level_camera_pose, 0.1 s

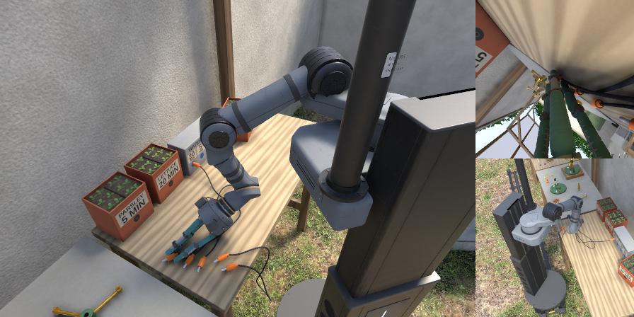R -224 767 492, -77 47 -43, 41 88 23, 26. Base. Camera 1590, -2 63 77, 100 4 0
R444692373423547457541588523026 B500500500

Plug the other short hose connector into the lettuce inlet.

R444693373423548457542588523026
